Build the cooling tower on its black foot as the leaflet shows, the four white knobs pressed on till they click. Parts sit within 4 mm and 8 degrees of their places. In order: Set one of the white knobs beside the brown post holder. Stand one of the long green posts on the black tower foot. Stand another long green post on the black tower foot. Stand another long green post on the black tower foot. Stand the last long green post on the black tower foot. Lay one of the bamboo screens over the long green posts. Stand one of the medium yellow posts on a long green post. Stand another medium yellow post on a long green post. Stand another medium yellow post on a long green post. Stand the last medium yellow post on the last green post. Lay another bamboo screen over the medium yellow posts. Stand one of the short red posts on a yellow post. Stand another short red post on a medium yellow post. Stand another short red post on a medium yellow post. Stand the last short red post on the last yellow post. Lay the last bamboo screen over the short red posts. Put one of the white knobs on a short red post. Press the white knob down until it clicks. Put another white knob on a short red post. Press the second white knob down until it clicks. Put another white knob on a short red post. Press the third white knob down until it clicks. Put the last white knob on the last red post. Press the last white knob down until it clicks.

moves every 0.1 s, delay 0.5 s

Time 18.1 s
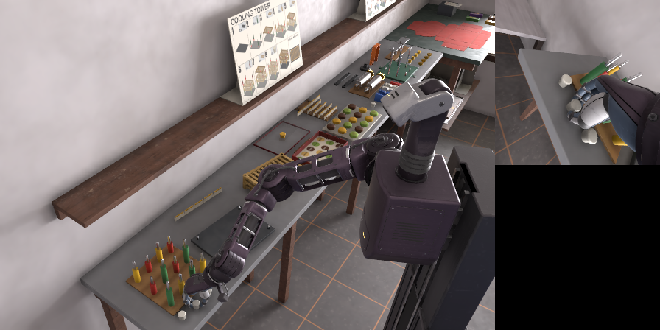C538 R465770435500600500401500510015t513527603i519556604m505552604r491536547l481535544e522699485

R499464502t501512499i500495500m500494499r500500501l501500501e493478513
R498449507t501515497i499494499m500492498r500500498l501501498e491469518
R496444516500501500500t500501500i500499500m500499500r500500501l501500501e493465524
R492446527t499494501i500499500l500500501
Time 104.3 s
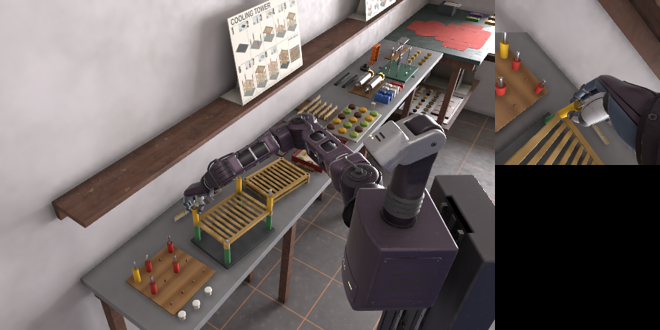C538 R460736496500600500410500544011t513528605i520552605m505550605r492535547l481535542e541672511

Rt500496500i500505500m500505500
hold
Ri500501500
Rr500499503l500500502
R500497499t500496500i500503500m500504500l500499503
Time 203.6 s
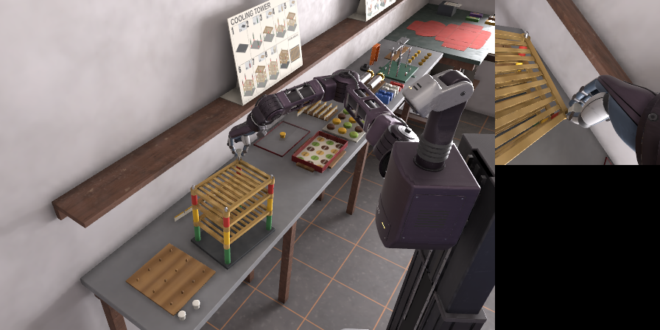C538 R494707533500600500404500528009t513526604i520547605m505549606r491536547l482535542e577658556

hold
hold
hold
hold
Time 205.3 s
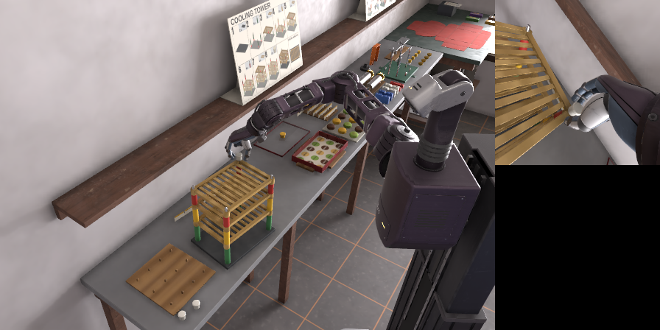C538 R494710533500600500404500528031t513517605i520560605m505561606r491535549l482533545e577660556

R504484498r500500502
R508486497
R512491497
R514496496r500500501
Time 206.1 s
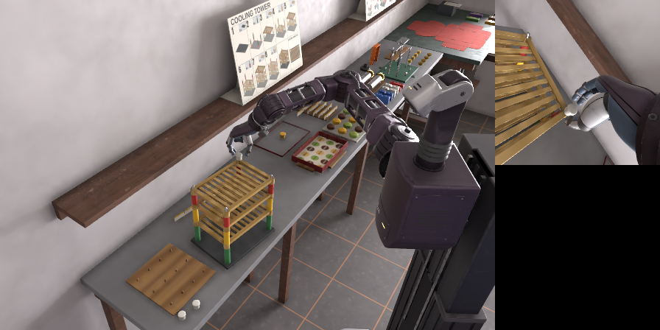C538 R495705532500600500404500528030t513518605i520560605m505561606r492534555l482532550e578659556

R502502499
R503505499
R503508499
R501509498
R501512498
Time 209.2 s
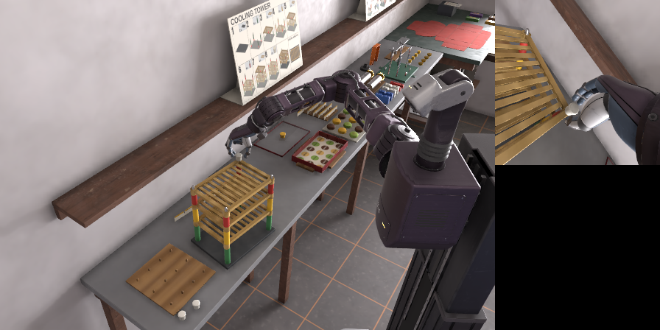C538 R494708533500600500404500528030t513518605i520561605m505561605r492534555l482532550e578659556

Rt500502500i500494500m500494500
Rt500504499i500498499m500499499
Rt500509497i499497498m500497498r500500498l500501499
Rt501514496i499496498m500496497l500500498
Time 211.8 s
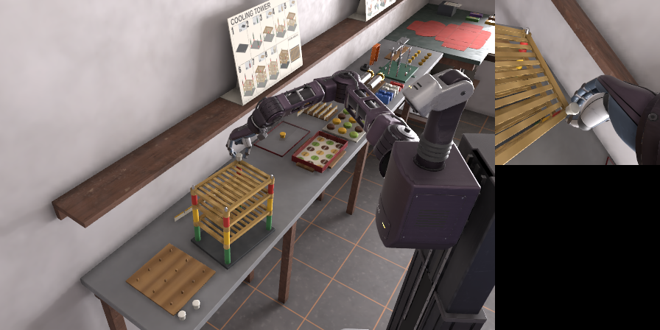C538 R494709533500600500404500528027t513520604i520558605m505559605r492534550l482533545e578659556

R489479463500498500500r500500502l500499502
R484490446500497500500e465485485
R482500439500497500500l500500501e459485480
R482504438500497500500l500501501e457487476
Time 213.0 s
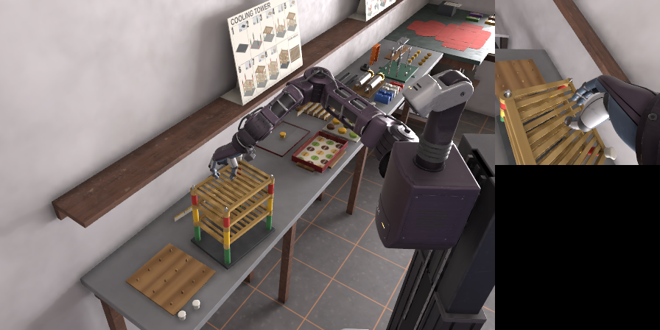C538 R483703495500600500402500520031t513518604i520561605m505561605r492533555l482533550e553651543

R484525444e473514452
R485532447500499500500
R486538450
R488543457
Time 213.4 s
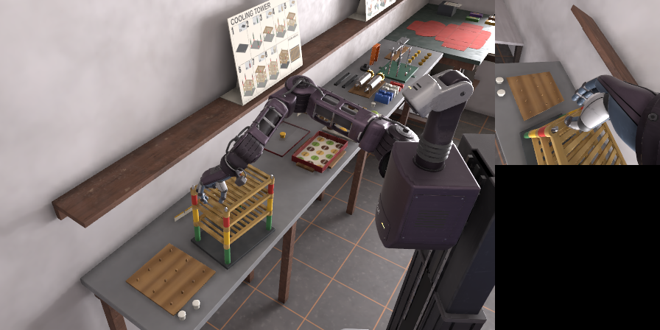C538 R476706472500600500401500513031t513518604i520561605m505561605r492533555l482533550e538650527

R490548462
R492553469
R494558475e498539466
R496558482e501537469
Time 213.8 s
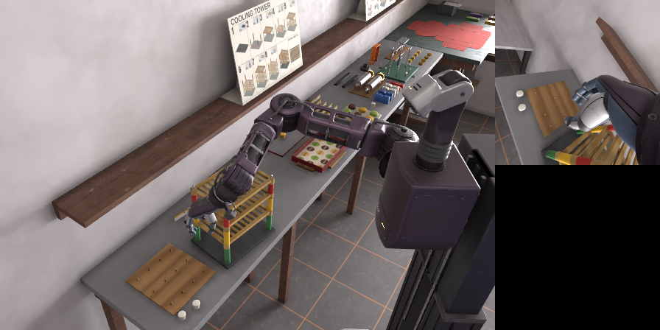C538 R469716452501600500401501511031t513518604i520561605m505561605r492533555l482533550e527655509

R497552489e503533475
R499540496
R500529500
R501518500
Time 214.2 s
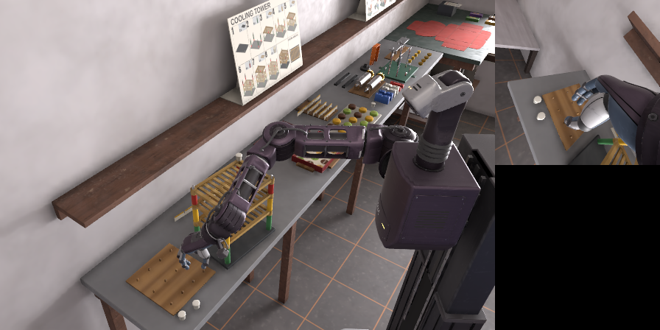C538 R465735438501600500401501511031t513518604i520561605m505561605r492533555l482533550e522668492

R501510500
R501505500
hold
hold
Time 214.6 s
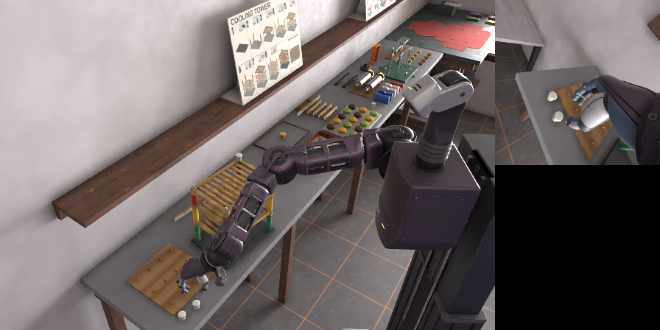C538 R464753434501600500401501511031t513518604i520561605m505561605r492533555l482533550e523680482

hold
hold
hold
hold
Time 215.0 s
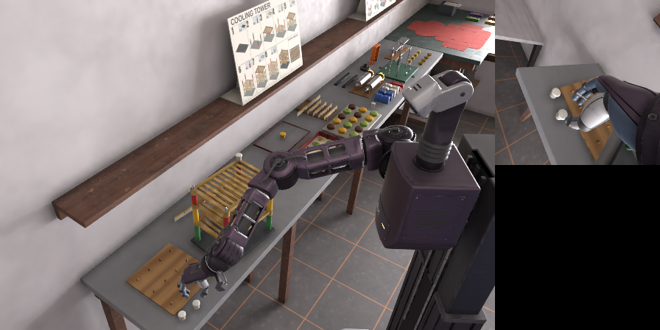C538 R464757434501600500401501511031t513518604i520561605m505561605r492533555l482533550e524684481

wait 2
R501510500
R501519500
R501525500
R501522499
R501520499
R501517499
R501511500
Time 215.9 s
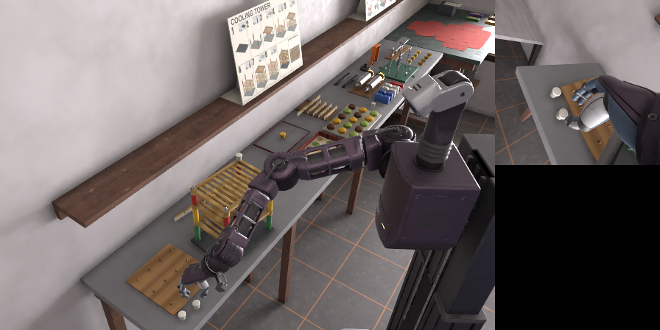C538 R464760434501600500401501511031t513518604i520561605m505561605r492533555l482533550e524685481

hold
hold
Rt500505500i500495500m500495500
hold
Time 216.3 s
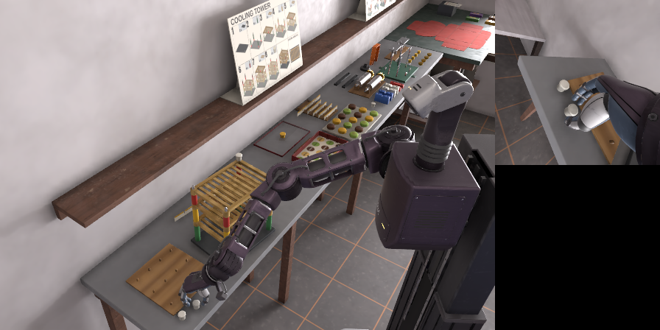C538 R464768434501600500401501511031t513518604i520561605m505561605r492533555l482533550e526691477

R501499499i500495500m500495500
Rt500504500i500495500m500494500
Rt500504500i500495500m500495500
Ri500494500m500494500
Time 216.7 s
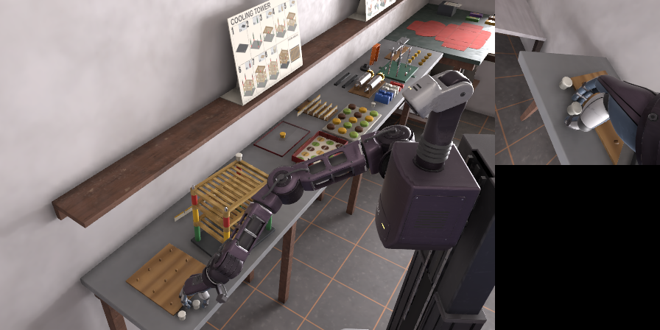C538 R464770434501600500401501511030t513518604i520561605m505561605r492533555l482533550e527693476

Rt500504500i500494500m500494500
Rt499500500i500494500m500494500
Rt500503499i499498499m500499499
Rt501509497i499498498m500498497r500500499l500500499
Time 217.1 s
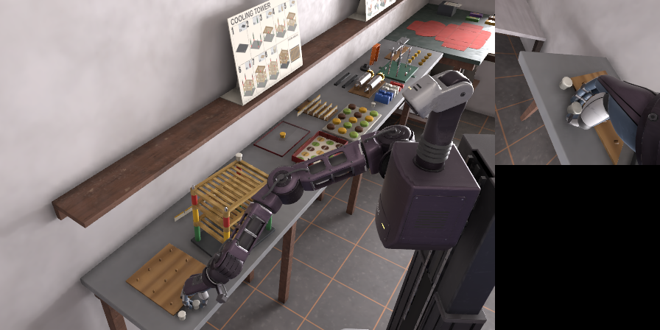C538 R464770434501600500401501511018t513523604i520554605m505554606r492533555l482533550e527693476

Rt502515496i499497498m499497497r500500497l501500498
Rt501513496i499495498
Rt501511497m499495498l501500498
Ri498493498m500494498r500500498l500500498
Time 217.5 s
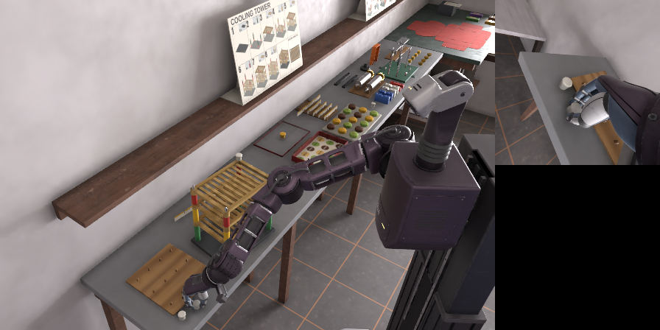C538 R464770434500600500401500511013t513524605i521549606m506549606r492533555l482533550e527693476

Rt500509497r500500498l500500498
Rr500500498l500500498
hold
Rt500510497i499494498m500495498r500500498l500501498
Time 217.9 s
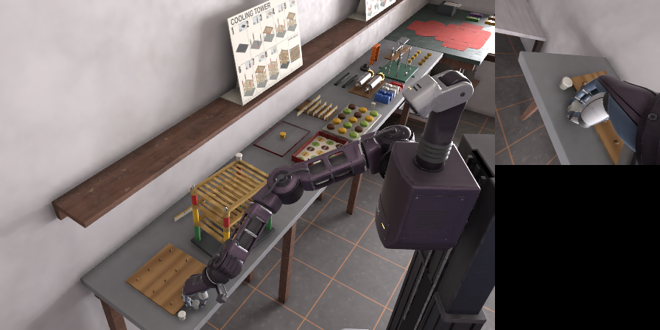C538 R464770434501600500401501511010t513528604i520550605m505550605r492533553l483533548e527693476

R501494500
R501485500
R501471503r499501499l500501499
R500457508500501500500
R500448518500502500500
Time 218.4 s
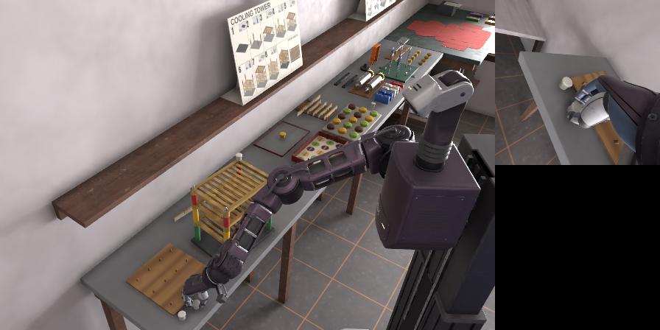C538 R464770434501600500401501511010t513527604i520550605m505549605r492533550l482533546e527693476

R499447529500503500500e493462538
R498449539500503500500r500501499l500500499e498462544
R498452544500503500500e502464544
R498453545500503500500
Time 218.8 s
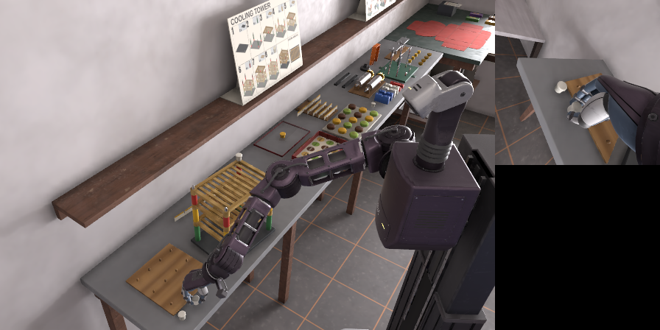C538 R464763435500600500401500511010t513527604i520550605m505549605r492534548l482534544e526690479

R498453545500504500500
R498454544500504500500
R498454544500504500500
R498455544501504500500e515473532
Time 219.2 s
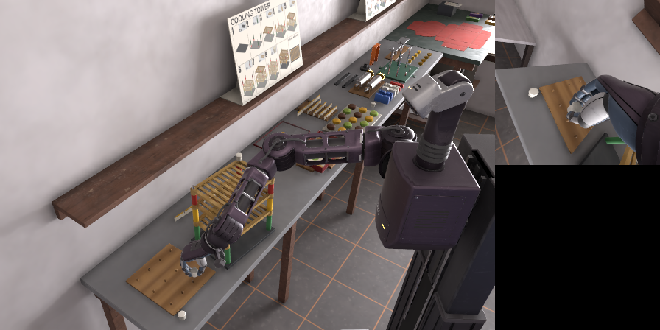C538 R463744446500600500401500514010t513527604i520550605m505549605r491535548l482535543e523677493

R498455545501504499500e517473530
R498456547501504499500e518475528
R498458547500504500500e519480527
R498464545500504500500
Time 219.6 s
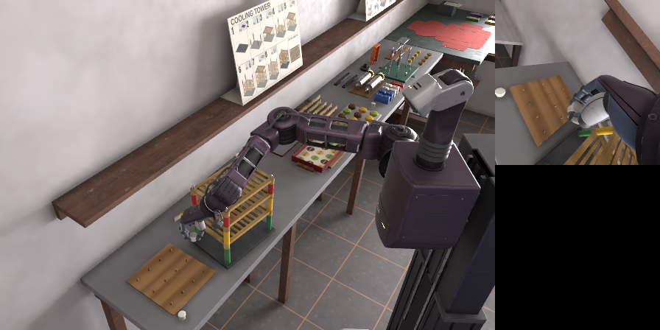C538 R462727463499600499402500519010t513527604i520550605m505549605r491535547l482535543e526666509

R499474541500503500500t499510497m500496498r500501499
R499489530500502500500
R500503518
R500510506501501500500
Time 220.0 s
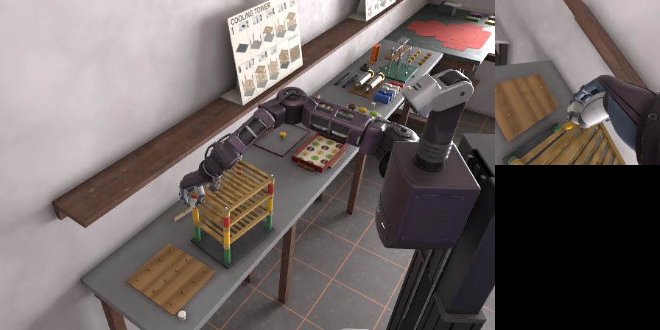C538 R461710481500600500403500524010t513527604i520550605m505549605r491535547l482535543e532656520

R501510500
R501505498
hold
hold
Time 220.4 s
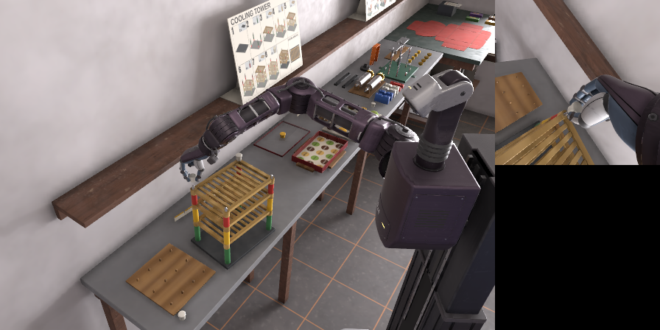C538 R460702496500600499404500528010t512527604i520550605m505550605r492536547l482535543e538652528

hold
hold
R500501499
R500503498
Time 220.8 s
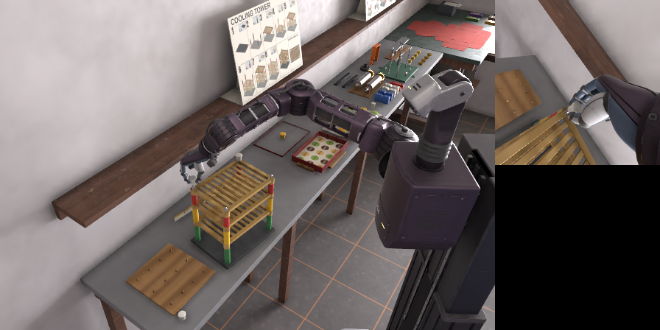C538 R460705496500600500404500528010t512527604i520550605m505550605r492536547l482535543e539654529

R500505498
R501505498
R501506499
R501506499
R501507499
R501508499
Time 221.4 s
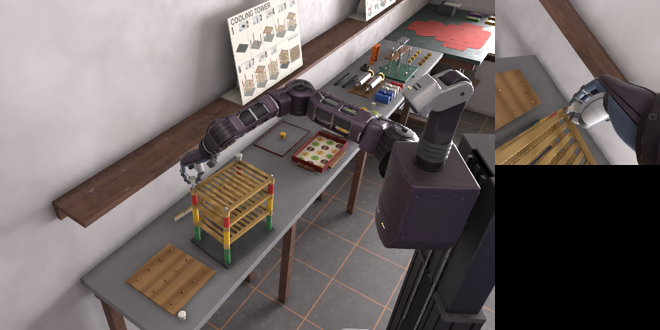C538 R460706496500600500404500528010t512527604i520550605m505550605r492536547l482535543e538654529

hold
hold
hold
Rt501508498i499496498m500496498
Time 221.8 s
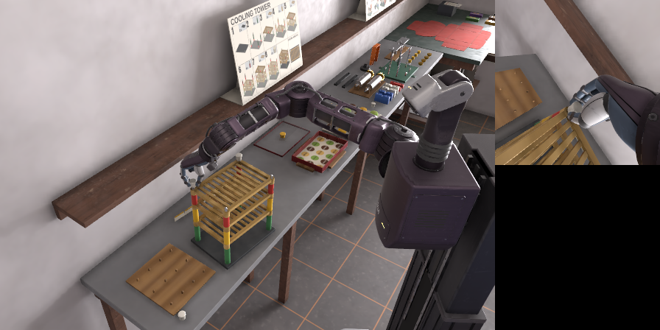C538 R460708496500600500404500528010t512527604i520550605m505550605r492536547l482535543e538656529

R501500499t500503499i500499499m500499499
Rt500499500i500501500m500501500
Rt500497500i500503500m500503500
Rt500495500i500505500m500505500
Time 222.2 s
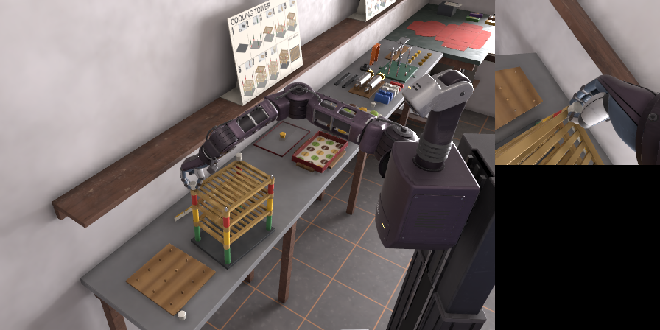C538 R460710496500600500404500528010t512527604i520550605m505550605r492536547l482535543e538657529

Rt500491500i500511500m500511500r500499503l500500502
Rt500494500i500509500m500509500l500499503
Ri500505500m500505500r500498506l501498505
R501498499r500499503l500499503
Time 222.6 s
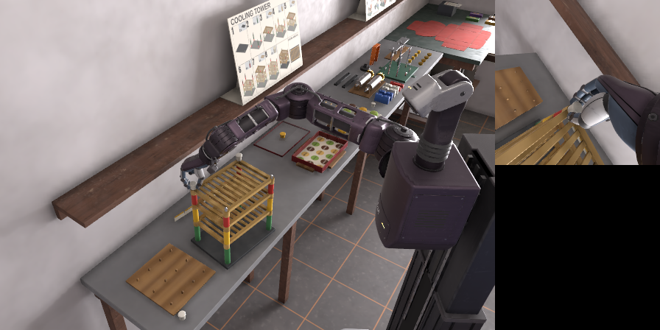C538 R460711496500600500404500528013t512525604i520551605m505551605r492536547l482535543e538657529

R501492499
R502486498r500500502l500500501
R505484497e503490502
R508486497l501500501e504490503
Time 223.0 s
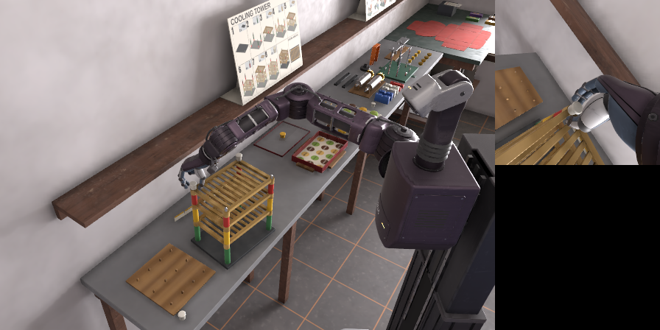C538 R460711496500600500404500528030t512518604i520561605m505561605r492535549l482534545e538657529

R512491497r500500502l501500501
R514496496l500500501
R511498496l500500501
Rr500500501l500500501
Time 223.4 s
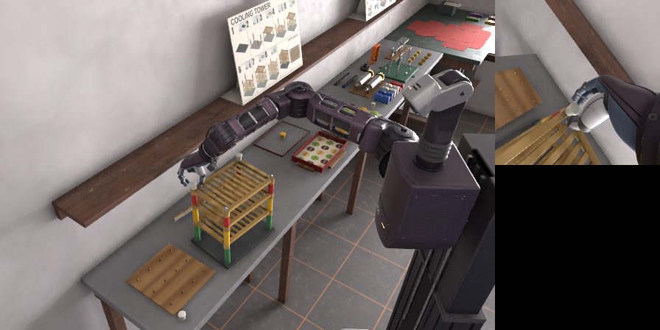C538 R460708496500600500404500528030t512518604i520561605m505561605r492534553l482533548e538656529

hold
hold
R501500499
hold
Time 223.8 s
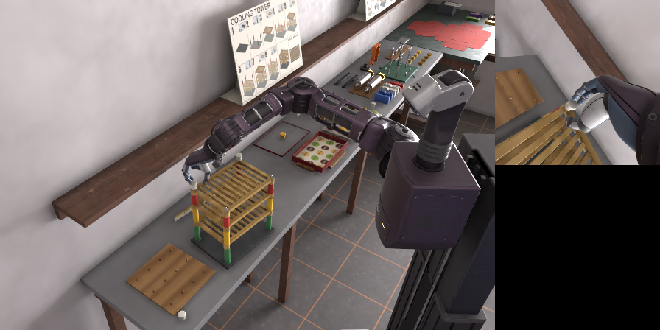C538 R464705495500600500404500528030t512518604i520561605m505561605r492534555l482533549e540653531

hold
R501500499
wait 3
R501502499
R501505499
R501507499
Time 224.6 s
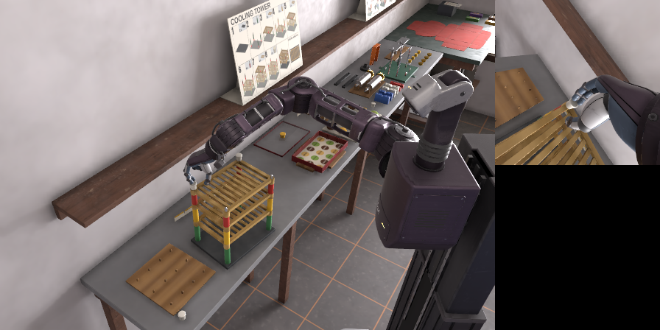C538 R465705495500600500404500528030t512518604i520561605m505561605r492534555l482533550e540653531

R501510499
R501513499
R501517499m500501501
R501519500
R501522500i500501501
R501522500i500501502m501502503
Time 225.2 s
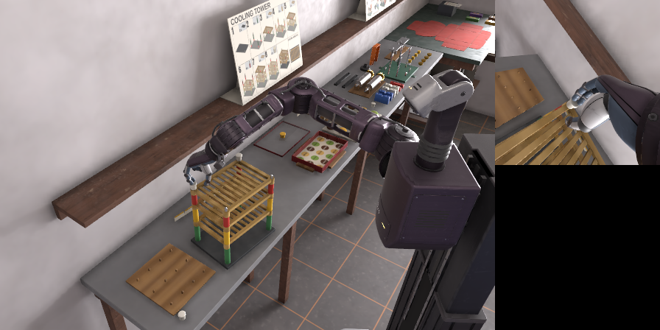C538 R465706495499600500404499528030t512518604i520561605m505560605r492534555l482533550e540654531

R501522500
hold
hold
Ri500502502m501503503
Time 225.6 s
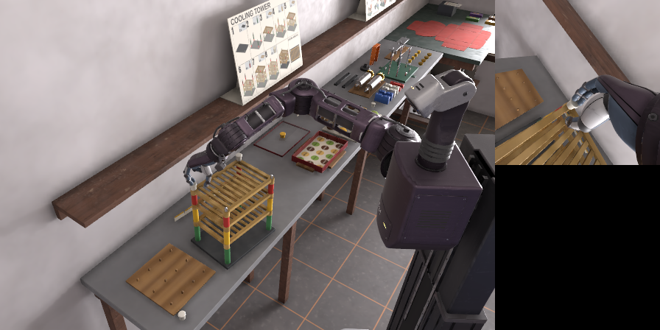C538 R465706495497600500404497528029t512518604i520560604m505560604r492534555l482533550e540655531

hold
hold
R501515500m501503503
R500508500m501503502
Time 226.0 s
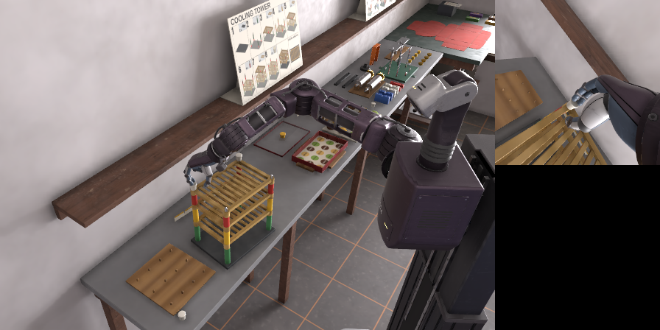C538 R465706495495600501404495528029t512518604i520560605m505559604r492534555l482533550e540655531

R497502501m501503502
R493498501i500502500
R489499502
R487502502i501502499e494498492
R491507501i500499499m500501500
R497509500m499498498
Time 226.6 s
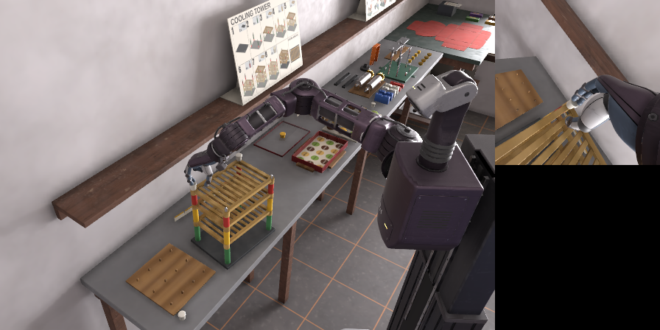C538 R465706495496600501404496528030t512518604i520560606m505561606r492534555l482533550e540655531

R501507499
R501503499
R501500499
Rt501504501i500494500m500495500
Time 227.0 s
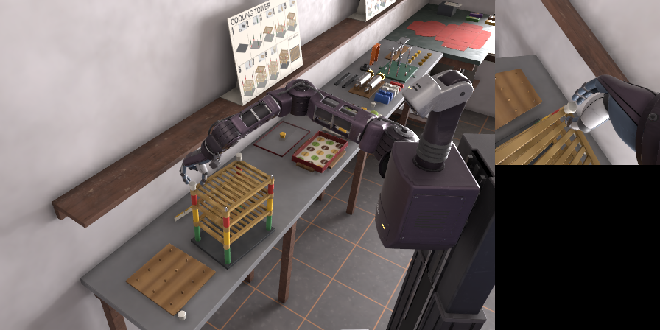C538 R461706496500600500404500528032t512518604i520562606m506563607r492534555l482533550e539654529

hold
Ri500494500m500495500
Rt500505500i500494500m500495500
Rt500505500i500494500m500495500
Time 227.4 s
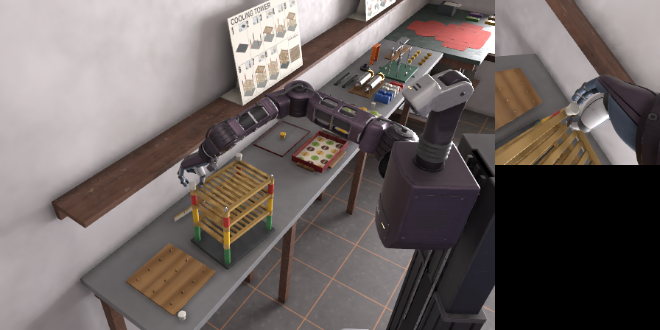C538 R460709496500600500404500528031t512518604i520561606m505561605r492534555l482533550e538655529

Rt500505500i500494500m500495500
Rt500502499i500497499m500499499
Rt501507498i499496499m500498499r500500499
Rt501512497i499495498m500496498r500500498l500500498
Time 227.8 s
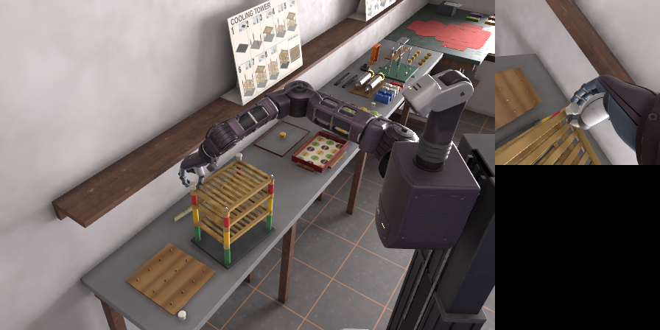C538 R460709496500600500404500528021t513521605i520555606m505556605r492534555l482533550e538655529

Rt501515496i498493498m500495498l501500498
Rt501513496r500500497
R501496499t501513496i498492497m500493497l501501498
R501494499r500500498
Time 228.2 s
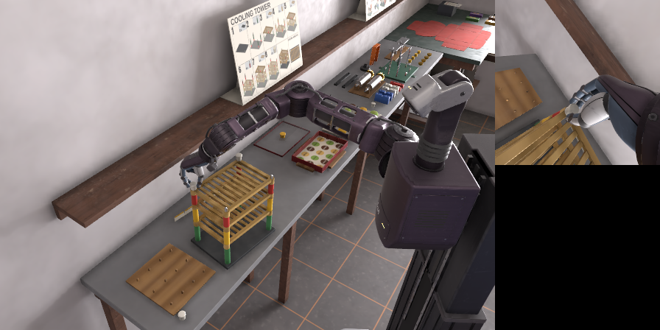C538 R460709496500600500404500528017t512523605i521552606m505553605r492534555l482533550e538655529

R501494499r500500498l500500498
hold
Rm499494498r500500498l500500498
hold
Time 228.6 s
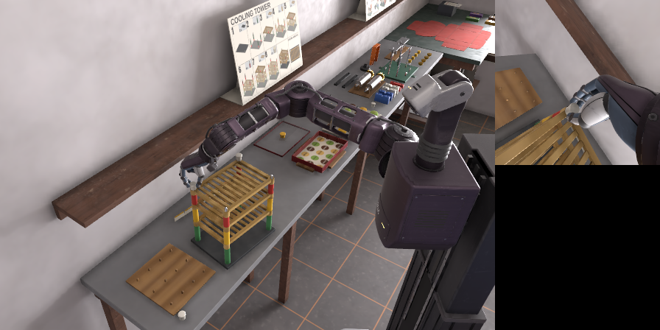C538 R460709496500600500404500528015t512525605i520552606m505553605r492534553l483533548e538655529

Rt502514496r500500498l500500498
R501501498
R501504498
R501506499t501507498i500496499m500497499l500501500
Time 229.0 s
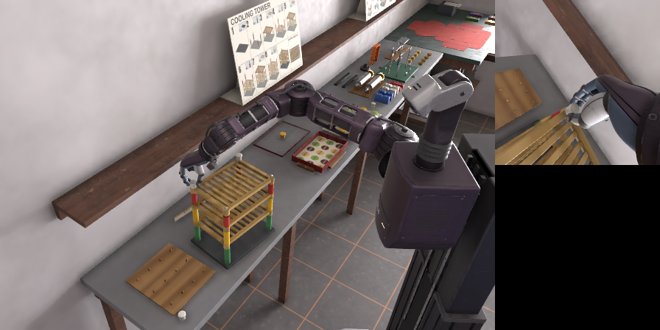C538 R460707496500600500404500528015t512524605i520551606m506552605r492534551l482533546e538654529

Rt499500500i500499500m501500500r500500501l500500501
Rt500498500i500502500m500502500
Rt500496500i499504500m500504500
Rt500493500i500509500m499508500r500500501l500500501
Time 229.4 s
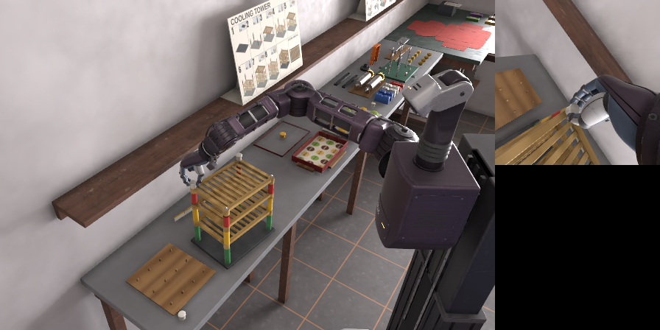C538 R460708496500600500404500528015t512524605i520552606m505552605r492534549l482533544e538655529

Rt500495500m500507500r500500502l500500503
Rt500498500r500501504
Ri500501500m501501500l500500503
Rr500500503
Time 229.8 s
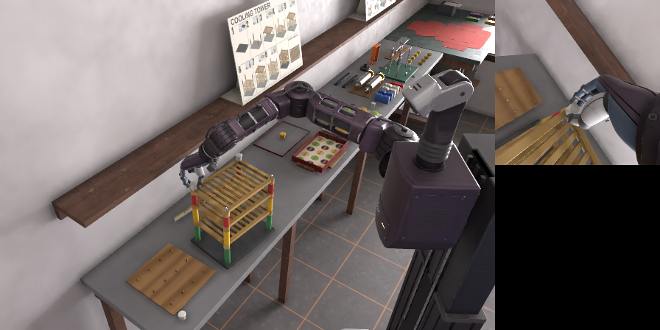C538 R460709496500600500404500528018t512522605i520553606m505554605r492533549l482534544e538655529

Rr500500502l501499502
R501493496l501499502
R501483492r500500501l500500501
R500475481l500500501
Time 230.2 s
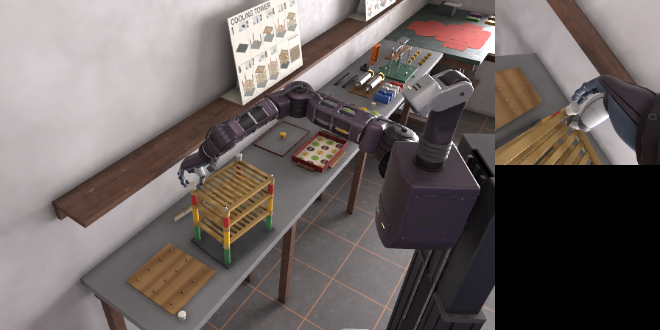C538 R460709496500600500404500528031t512517605i520561606m505561605r492534552l482533547e538655529

R499474466
R497479455e485487473
R497486451e484489470
R498492458
R499495469
